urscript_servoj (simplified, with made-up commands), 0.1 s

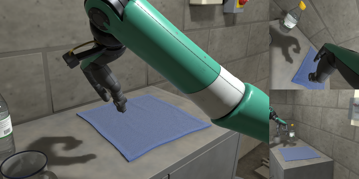R joints -41 32 96 -42 -108 19, 626 299 156, -3 -37 -93, 100 -10 0, 32, tips 22 21 153, 22 92 155, 8 55 93. Camera 158 631 400, 71 -61 -35, -65 -76 1
servoj([-0.7230, 0.5645, 1.6722, -0.7405, -1.8764, 0.3284])
rq_move(186)
set_thumb([0.022, 0.021, 0.153])
set_index([0.022, 0.092, 0.155])
set_middle([0.008, 0.055, 0.093])

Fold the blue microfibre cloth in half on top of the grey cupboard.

servoj([-0.7395, 0.5450, 1.6124, -0.8137, -1.8580, 0.3305])
rq_move(191)
set_thumb([0.022, 0.019, 0.153])
set_index([0.022, 0.090, 0.155])
